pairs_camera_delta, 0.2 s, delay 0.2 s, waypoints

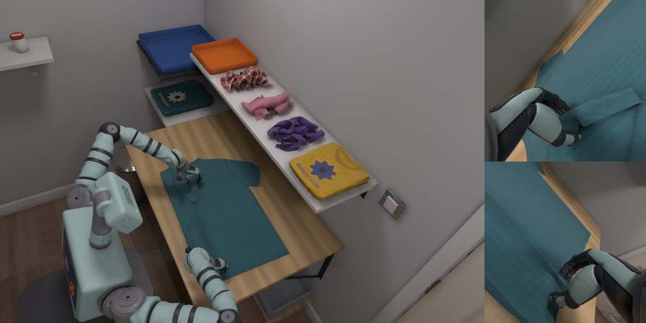R -106 445 1368, -15 71 69, 89 -21 41, 36, tips 13 15 104, 18 63 105, 3 63 105. L -241 102 1681, -15 72 68, -89 20 -41, 36, tips 13 -15 105, 18 -63 105, 3 -64 105. Base. Camera 1330, 7 -69 -72

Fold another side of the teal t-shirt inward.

R: position x=+8 y=-2 z=+3 rotation rx=+0.6 ry=+1.0 rz=-0.9 thumb thumb_x=+0 thumb_y=+0 thumb_z=+0 index index_x=+0 index_y=+1 index_z=+0 middle middle_x=+0 middle_y=+0 middle_z=+0 | L: position x=-2 y=+14 z=-3 rotation rx=+3.2 ry=+4.0 rz=-3.6 grip=+1 thumb thumb_x=+0 thumb_y=+0 thumb_z=+0 index index_x=+0 index_y=-1 index_z=+0 middle middle_x=+0 middle_y=-1 middle_z=+0 | base forward=+0 left=+0 turn_left=+0.0
